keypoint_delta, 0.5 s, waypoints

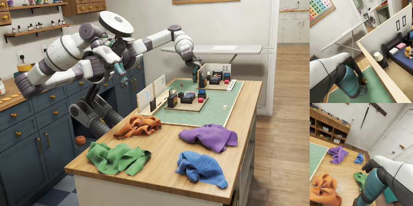R -212 370 1358, 1 100 0, 68 -1 -73, 119, tips 21 -14 152, 30 130 154, 6 130 155. L 269 636 2234, 2 100 2, -42 3 -91, 19, tips 22 -30 154, 23 -85 154, 9 -54 93. Base. Camera 670, -2 34 94, 100 7 0

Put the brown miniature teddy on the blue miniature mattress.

R500500500t500500500m500500500 L500500499504499508497499494t500493499i500504500m500500500 B500500500
